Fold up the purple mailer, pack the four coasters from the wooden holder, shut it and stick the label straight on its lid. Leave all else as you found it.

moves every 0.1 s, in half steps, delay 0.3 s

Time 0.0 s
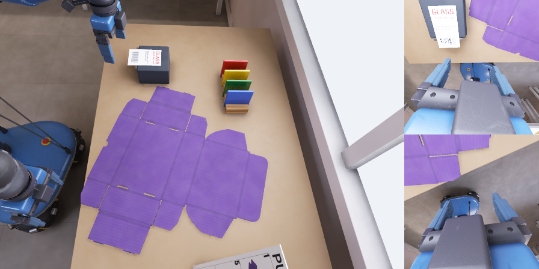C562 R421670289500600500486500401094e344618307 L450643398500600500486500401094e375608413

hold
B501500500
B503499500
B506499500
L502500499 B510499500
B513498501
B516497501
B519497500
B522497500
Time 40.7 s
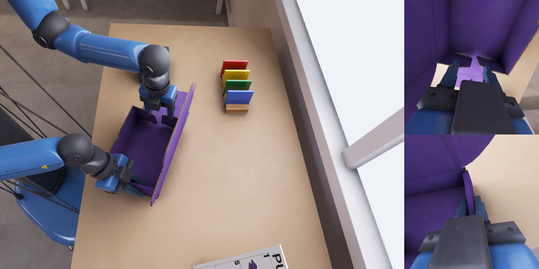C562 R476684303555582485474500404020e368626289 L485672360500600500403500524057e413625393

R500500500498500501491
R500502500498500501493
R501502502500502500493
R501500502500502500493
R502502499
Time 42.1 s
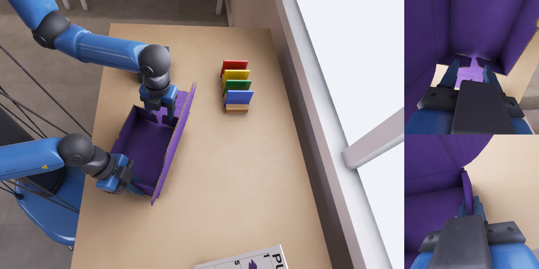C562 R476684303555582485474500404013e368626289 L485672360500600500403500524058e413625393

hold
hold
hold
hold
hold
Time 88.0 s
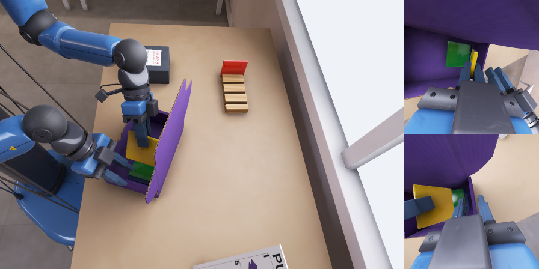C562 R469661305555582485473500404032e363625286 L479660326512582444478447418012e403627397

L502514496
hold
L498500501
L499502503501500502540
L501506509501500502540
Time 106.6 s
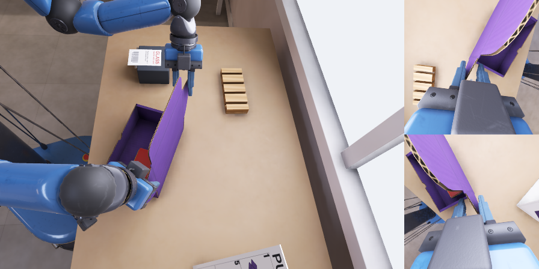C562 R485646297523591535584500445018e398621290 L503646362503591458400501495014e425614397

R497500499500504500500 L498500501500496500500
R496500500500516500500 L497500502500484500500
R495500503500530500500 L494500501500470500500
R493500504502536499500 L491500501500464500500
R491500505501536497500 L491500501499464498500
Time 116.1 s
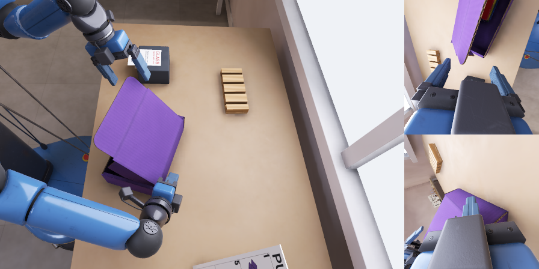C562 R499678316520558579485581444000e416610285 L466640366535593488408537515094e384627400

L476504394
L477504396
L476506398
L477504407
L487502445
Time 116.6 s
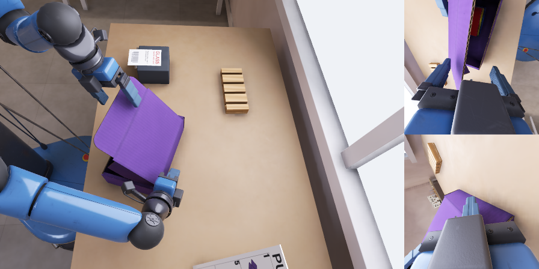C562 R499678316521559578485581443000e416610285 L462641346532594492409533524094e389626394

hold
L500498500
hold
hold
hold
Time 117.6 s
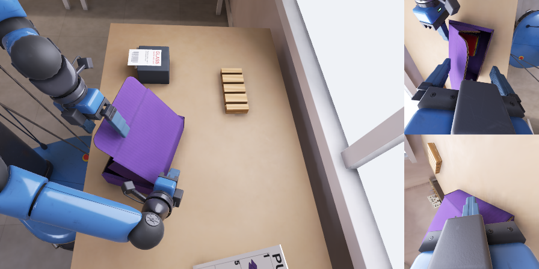C562 R499679316521559578485581443000e416610285 L458642328532594492409533524094e393624386

R494500501 L471556505508502526500
R491500501 L469568506508500530500
R493500500499500503500 L475572505508500530500
R492502502 L488574502509500527500
R492502502 L497568502507500524500
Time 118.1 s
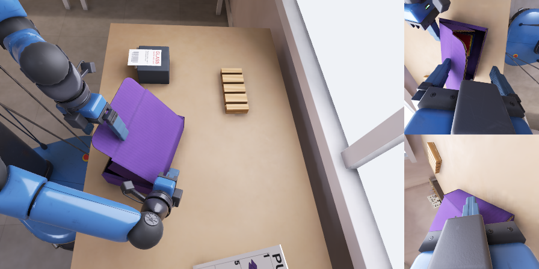C562 R499678316521559578486581443000e415611285 L455648328523597494406523525094e393624386

L502540499502500511500
L506508499499500494500
L506496499496500484500
L508494498495500482500
R497500502 L510494497495500480500
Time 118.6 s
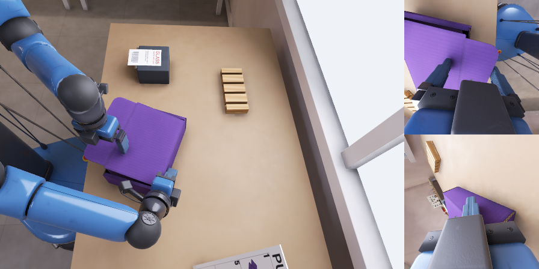C562 R498678316520559578485581443000e413612286 L452665329503600499404503526094e395624385

L513492495494500478500
L516492496493498479500
L518492495493498479500
L519492494494500478500
L524492493494500478500
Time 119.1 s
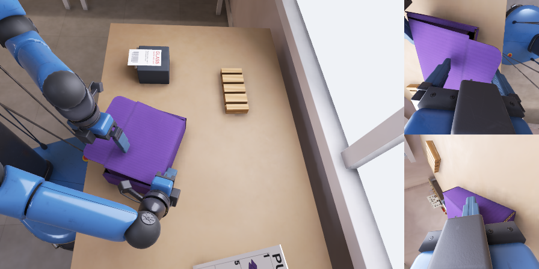C562 R497678316521559578485581443000e414612285 L454664328520598495406520526094e390625390

L537494488493498476500
L553498484492498474500
L567504480494498485500
L557508483500498500500
L522504494499498503500
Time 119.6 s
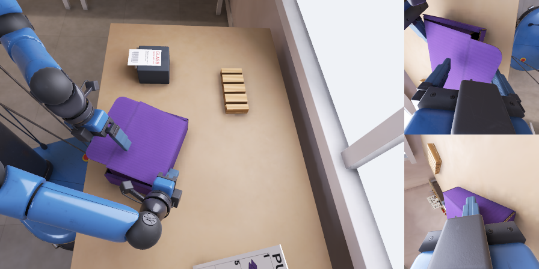C562 R499678315522559578485581443000e414612285 L458662327536593491411537525094e387626392

L479490507499498498500
L459466512498500492500
L452450513497500490500
L457444513496500489500
L466440508495500487466
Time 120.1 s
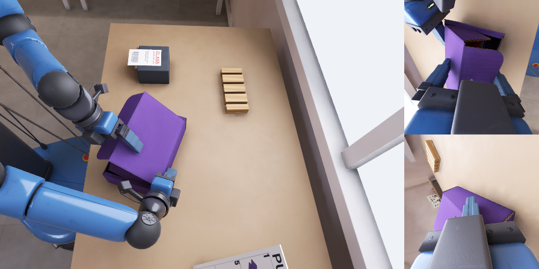C562 R497679316520559578485581443000e413612286 L463659326543590489414545524094e386626393

L475430505496500489500
L484426504498500489500
L492454502
L498484501499498498500
L500498500
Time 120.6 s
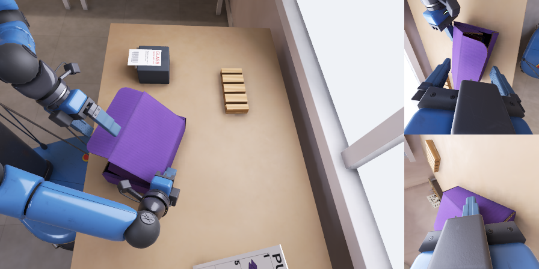C562 R497678316520559578485581443000e413612286 L453642329553583485420555522094e382627397

L500500500499500498500
hold
hold
L514516497500502500500
L526532497500506500500
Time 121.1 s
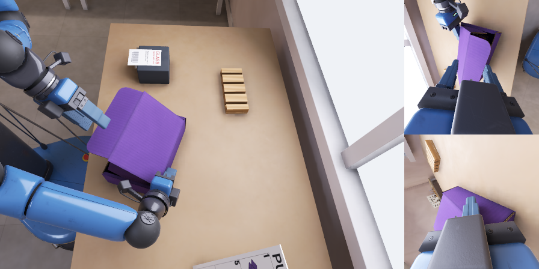C562 R497679316520559578485581443000e413612286 L452638329555582485421557521060e382627397

L516544500
L498552501
L492554502
L492552502501500502500
L506540499503500505500
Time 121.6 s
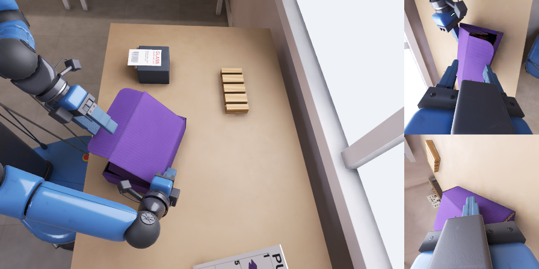C562 R497679316520559578485581443000e413612286 L455646328555582484421557523060e381627400

L524526493503500510500
L533516490503500514500
L535512489504500516500
L537510488505500518500
L535512489504500516500
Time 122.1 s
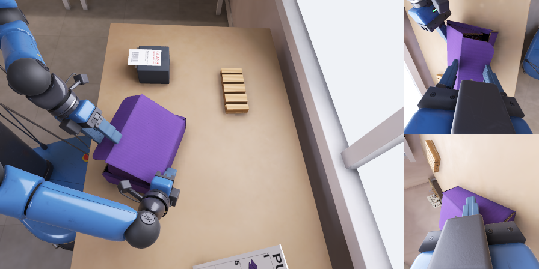C562 R497678316520559578485581443000e413612286 L457657328550586485418552524060e383627397

L526520492504500511500
L514526497502500508500
L506518499
hold
hold
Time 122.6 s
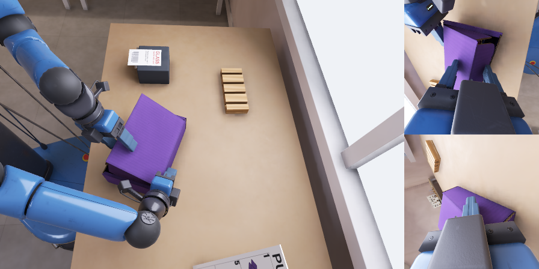C562 R497678316520559578485581443000e413612286 L465661326536592489411538526061e391625389

hold
L498512501
L492522502501500502515
L477520508504500511500
L465518511507500521500
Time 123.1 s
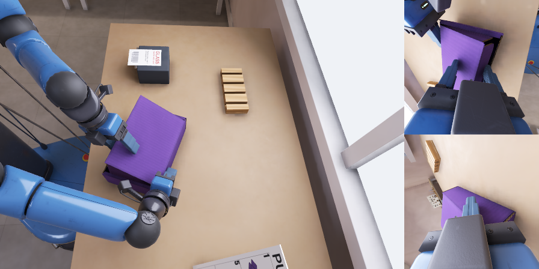C562 R497678316520559578485581443000e413612286 L465663326536593489411538526061e391625389

L471528510509500527500
L487540505509500527500
L497544502505500518500
L502538499
L503522501
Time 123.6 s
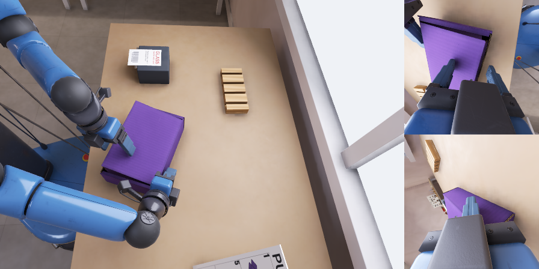C562 R497678316520559578485581443000e413612286 L459671327519598495406520528076e393625388

hold
hold
hold
hold
hold
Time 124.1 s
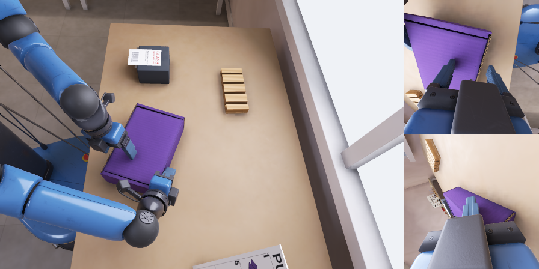C562 R496678317520559578485581443000e413612286 L459674327519598494406520527076e393625387

R512488489 L497488502
R518470476 L491456505
R508442461 L486424512
R487420450 L477416525
R467414450 L480444521
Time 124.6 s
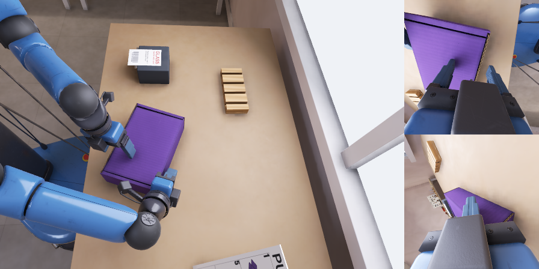C562 R499675314520559578485581443000e414612285 L458670328517598495406518528076e393625387

R457422458
R470454476 L498496501
hold
R503500501
hold
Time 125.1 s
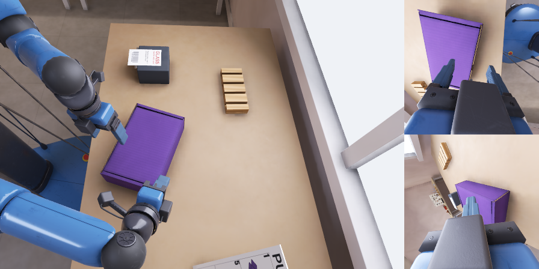C562 R492656302521560578485580442000e406616282 L454658331517599495405517528076e392625389

hold
hold
L496498500
R498498501
L499500498
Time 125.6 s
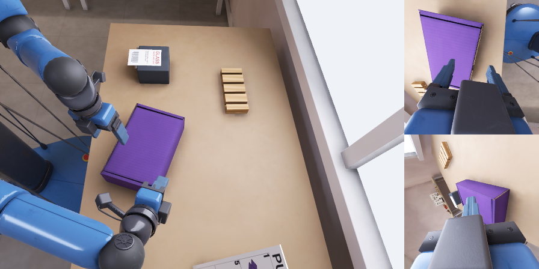C562 R493656302520559578485581443000e405616282 L455658331516599495405517528076e392625388

hold
hold
hold
R479500540507500500534 L527494531
R461500580515498503500 L557488559
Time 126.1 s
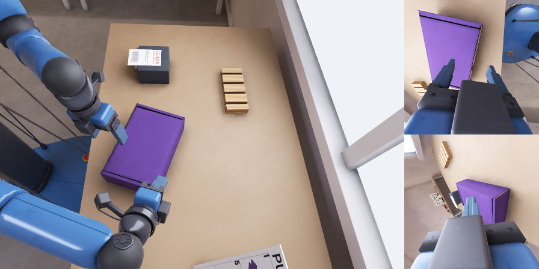C562 R492656302520559578485581443000e405616282 L455658331516599495405517528076e392625388

R455500595518498503500 L569488571
R458498596518498503500 L569488571
R457500594518498503500 L566488571
R456500592520498502500 L567488568
R455498590520498502500 L567488568
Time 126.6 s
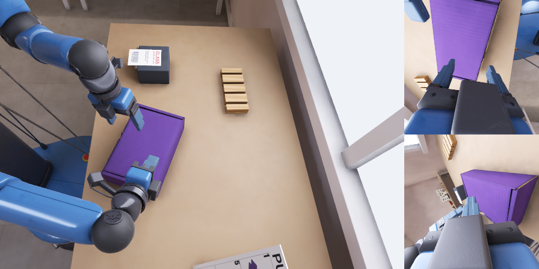C562 R483656321518550585483587453013e395622289 L468655345516599495405517528076e397624391

R455498590520498502500 L562488564
R458500591518498503500 L538492538
R458502591518498503500 L512498514
R458502591520498502500
R459504590520498502500 L497498499
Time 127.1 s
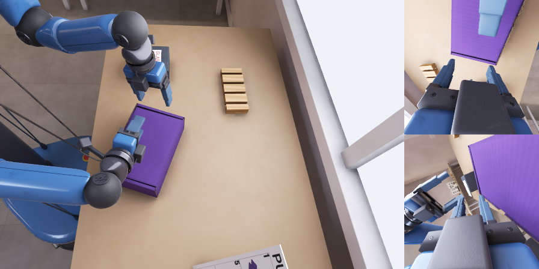C562 R471656347515534593481593468034e383625295 L484653362516599495405517528076e405623392

R462506591518498503500
R465510592518498503500
R466512593517498502500
R466512593517498502500
R467514591518500503500
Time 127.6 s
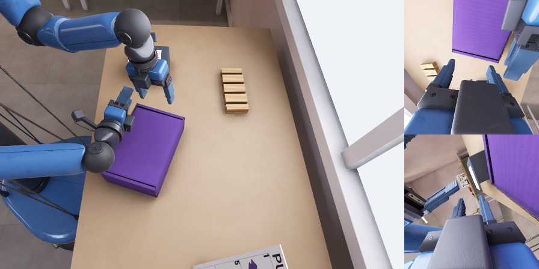C562 R459657373512518598478596485034e377626299 L484652362516599495405517528076e405623392

R468516590515500503500
R477516589510498501500
R488514583
R495510551
R498504517
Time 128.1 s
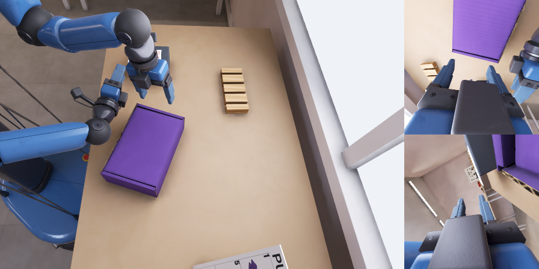C562 R451662398511504599476597499034e381625305 L484652362516599495405517528076e405623392

hold
hold
hold
hold
R503500501
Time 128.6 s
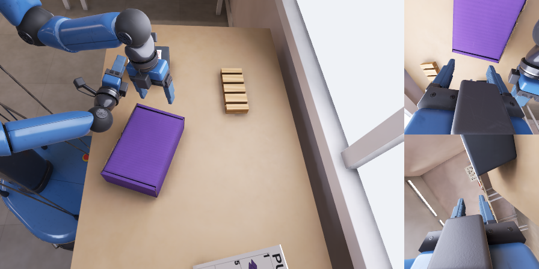C562 R450663405510504599476597499034e383624308 L484652362516599495405517528076e405623392

R504500500 L502502499
hold
hold
L500498500
hold
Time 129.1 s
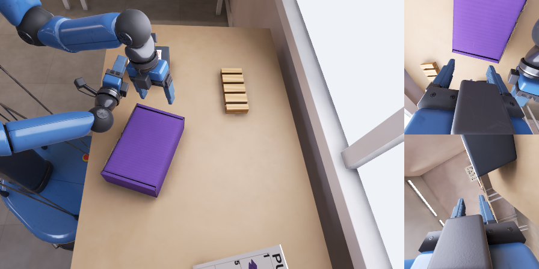C562 R450663405510504599476597499034e384624308 L484653362516599495405517528076e405623392

R499510505500502500500
R499530514
R502534536
R507518565
R509506576
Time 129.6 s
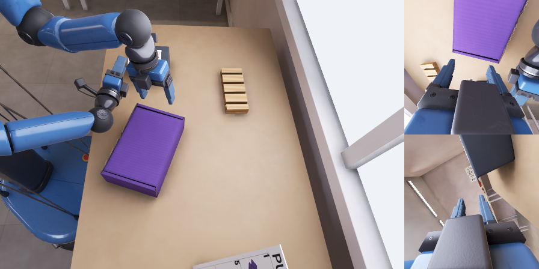C562 R450666406511504599476597499034e386623310 L485653362516599495405517528076e405622392

R508504562
R504502539
hold
hold
hold
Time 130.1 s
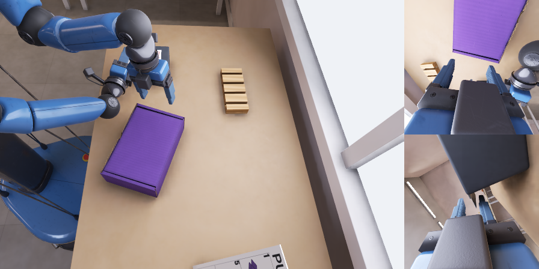C562 R452669422511504599476597499034e397616323 L485653362516599495405517528076e405622392

R502500499498500501466
hold
hold
hold
hold
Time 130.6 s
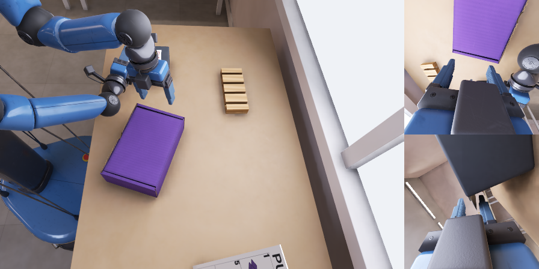C562 R452669422511505599475597498032e397616323 L485653362516599495405517528076e405622392

hold
hold
hold
hold
hold
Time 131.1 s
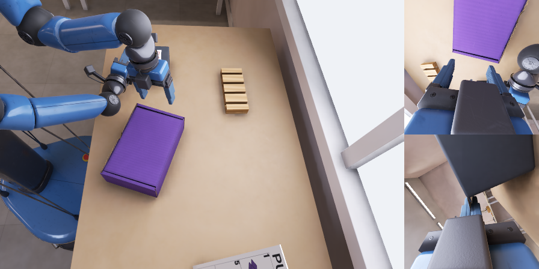C562 R452669422511505599475597498004e397616323 L485653362516599495405517528076e405622392

hold
hold
R497500499
hold
hold
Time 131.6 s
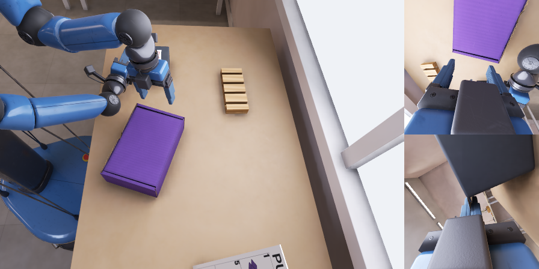C562 R452669422511505599475597498004e397616323 L485653362516599495405517528076e405622392

R496482500
R492462498
R483440494502500499500
R484428484502502499500
R495448452502506503500
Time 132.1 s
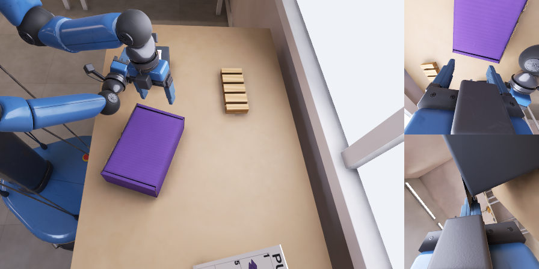C562 R451665422511505599475597498004e393619320 L485653362516599495405517528076e405622392

R512476420502510508500
R519490404502512508500
R519492404502512508500
R517492405502512508500
R517492405502512508500
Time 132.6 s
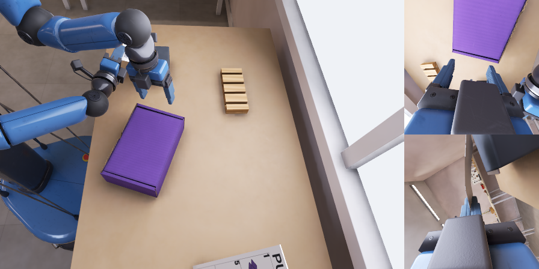C562 R451654409516505599472596500004e381625308 L484653362516599495405517528076e405622392

R517492405503512510500
R517492405502512511500
R519494404501512509500
R520496403502512508500 L501502497499500503460
R521496405502512508500 L505510488494502513460
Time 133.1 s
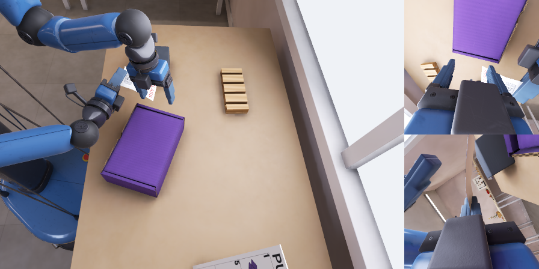C562 R457652380528506596463593505004e368627297 L484653362516599495405517528076e405622392

R520498406501512509500 L509520479489502525460
R524498405502512508500 L510522473486502531460
R526502404502512508500 L509522472484502532460
R526504409501508506500 L511520471485500530461
R525504419 L508518470485500530500
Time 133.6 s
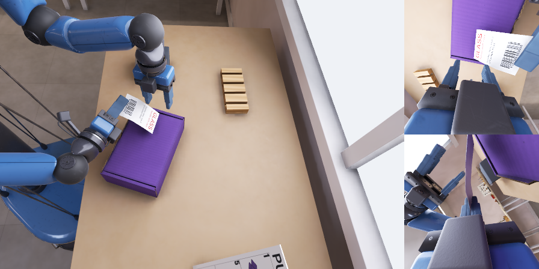C562 R462651353539507592457590511004e362627296 L486656358500599488404503528039e413619391

R515502450 L506512467485502530500
L504506467485502530500
L496492470486502529500
L490482471488500523500
L492486482494500513500
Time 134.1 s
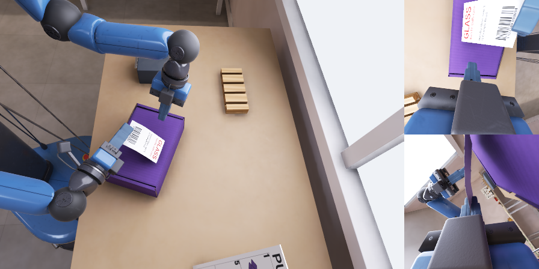C562 R467651336542508591455588513004e366627296 L488661349471592473407480531000e429611388

hold
hold
hold
R504498500506504499500
R507500500512508500500
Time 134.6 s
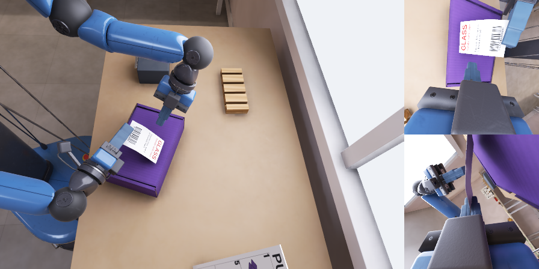C562 R467651336541508591455588513004e366627296 L487658345461587469410471532000e433607386

R500514500509506504500
R492528502506502510500
R492522502507500521500
R496510500511500531500
R500506500510500533500
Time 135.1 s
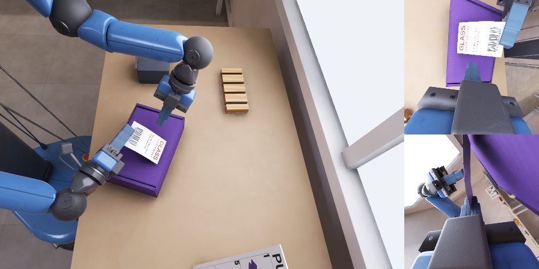C562 R467654337545504589452586520004e366627296 L487659345461587469410471532000e433607386

R502508499508500534500
R503506498511500535500
R504508500511500535500
R506508499510500533500
R506510499510500533500 L498500492
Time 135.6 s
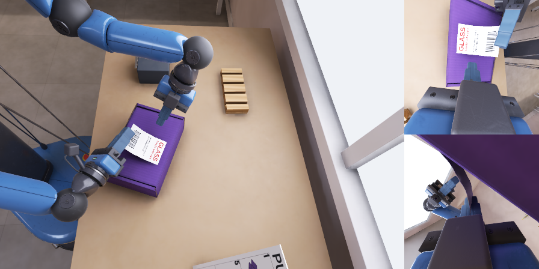C562 R467657337543509590430567527004e367627296 L487659345461587469410471532000e433607386

R506510499510500533500 L486506455
R508510498510500533500 L477518419
R510512497511500535500 L475536413
R510512497510500533500 L480550429499500498500
R507508496504500519500 L487544461
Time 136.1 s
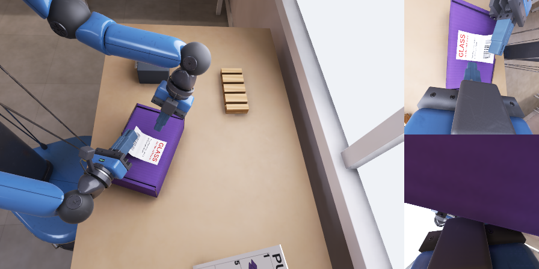C562 R469660336539514591412534532004e371627295 L484661336461587469410471532000e433606382

R502504499501500506510 L497530490
L501514502
hold
hold
hold
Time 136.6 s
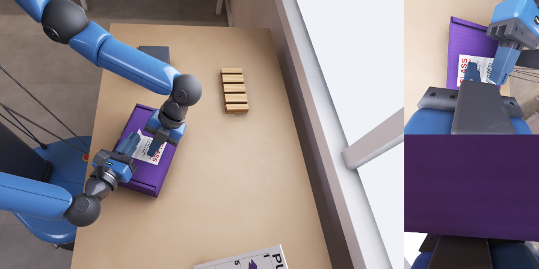C562 R471662336536516592407518534004e375626294 L482670326461587469410472533000e433605378

hold
hold
hold
R489466504
R474436503500500500540
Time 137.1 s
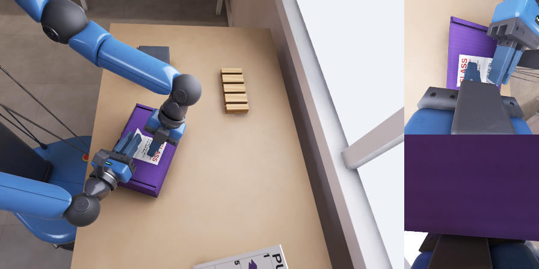C562 R471662336536516592408518534014e375626294 L482670326462587468410472533000e433605378

R451436487500500500540
R434446469500500500540 L497504502
R431444464500500500540 L487492505
R438442469502500499540 L473482509
R462462482502500499540 L461490513
